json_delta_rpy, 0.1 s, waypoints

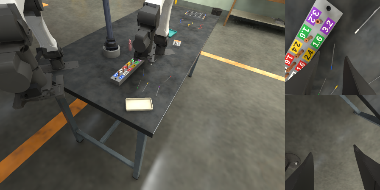R 398 -293 921, 2 5 -100, -2 100 5, 75. L 190 134 870, -16 2 -99, 43 90 -6, 46. Camera 832 -151 1317, -63 29 -72, 35 93 8

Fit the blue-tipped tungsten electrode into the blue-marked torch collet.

{"left": {"position": {"x": -10.0, "y": -0.9, "z": -14.6}, "grip": 0.62}}
